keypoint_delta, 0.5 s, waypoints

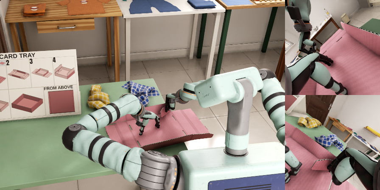R 139 930 1218, -24 97 -3, -34 -5 94, 0, tips 18 37 68, 15 39 104, 5 36 62. L 58 958 1115, 2 100 2, -83 2 -56, 77, tips 13 5 105, 18 -84 105, 4 -84 106. Base. Camera 972, 2 57 82, 100 -3 0

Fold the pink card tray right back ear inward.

R497501503500501499500501499t500500500i499501500m500500500 L500512502493498493501502498t501503499i500500501m499495500 B500500500
